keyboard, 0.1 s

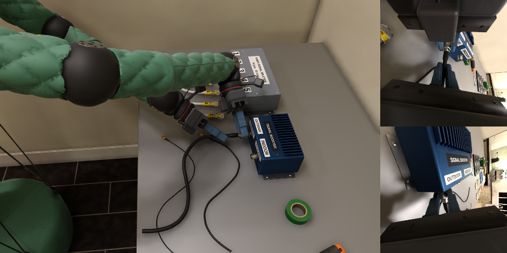R 159 743 637, 25 55 -80, 5 -83 -56, 19. L 96 747 627, 82 45 -34, 7 -67 -74, 9. Camera 1637, 0 75 67, 100 0 0

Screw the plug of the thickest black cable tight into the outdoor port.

R> s1 i4 x10 L> f1 s1 x2
